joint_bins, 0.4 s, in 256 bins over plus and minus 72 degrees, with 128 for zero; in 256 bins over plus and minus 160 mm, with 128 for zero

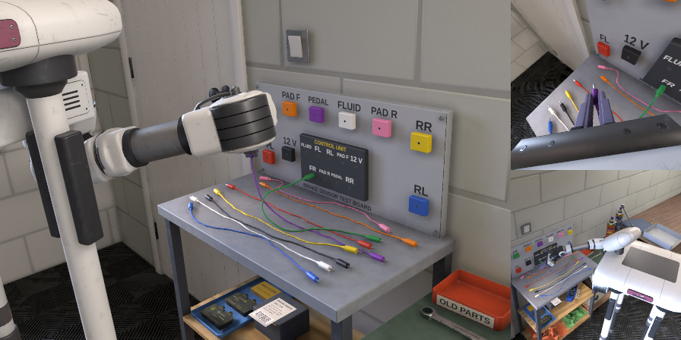R joints 82 104 -94 122 -90 35 14, 758 -70 147, 61 36 -71, 51 -86 0, 11. Torso joints 591. Camera -344 -784 572, 79 51 -34, 52 -85 -7

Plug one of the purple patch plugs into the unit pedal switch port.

142 131 126 136 101 131 168 0 128
